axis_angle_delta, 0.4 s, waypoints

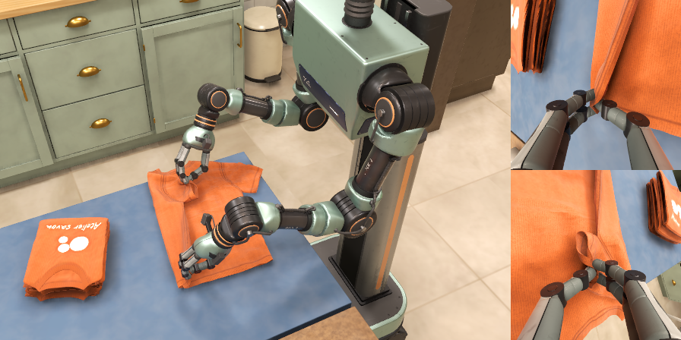R 452 -134 46, 51 36 -78, 86 -20 47, 0, tips 0 -7 146, 12 3 146, -12 4 147. L 553 163 40, 50 -25 -83, -85 2 -53, 0, tips 0 5 145, 12 -4 147, -12 -1 146. Base. Camera 768 993 1162, -31 -66 -68, -91 42 1

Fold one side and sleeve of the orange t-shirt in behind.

right position: -0.4 0.1 -0.3; rotation: -0.68 -0.69 -0.24 0.2; thumb: 0.0 3.0 -1.9; index: 0.0 -2.2 -1.3; middle: 0.0 -2.5 -1.5
left position: -0.4 0.1 -0.3; gripper: 0.0; thumb: 0.0 -2.8 -1.8; index: 0.0 2.4 -1.4; middle: 0.0 2.1 -1.2
base: 0.0 -0.1 0.0
